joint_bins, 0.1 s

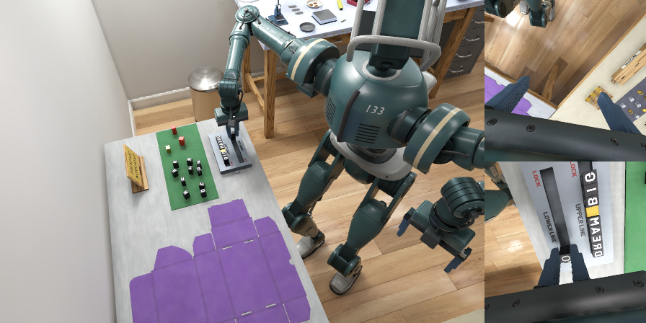R joints 55 99 -71 136 -98 76 -26, 268 -372 54, 0 0 -100, 91 -42 0, 17. L joints 15 109 4 128 117 -93 37, 292 356 240, 0 0 -100, 0 100 0, 110. Torso joints 395. Base. Camera 835 390 1031, -40 -50 -77, -75 66 -4

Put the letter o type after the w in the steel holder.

128 128 128 128 128 128 128 21 127 128 129 128 128 128 128 255 128 128 128 128
